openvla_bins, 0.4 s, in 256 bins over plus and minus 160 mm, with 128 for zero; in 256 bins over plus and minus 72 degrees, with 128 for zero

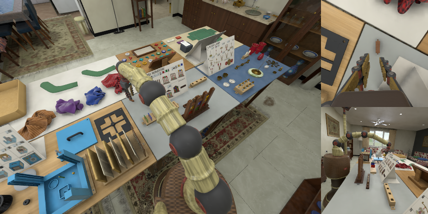R -249 -98 1020, 0 58 81, 47 -72 51, 28. Base. Camera 877, 0 -58 -82

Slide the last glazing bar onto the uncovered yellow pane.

113 130 159 128 129 130 54 128 128 128
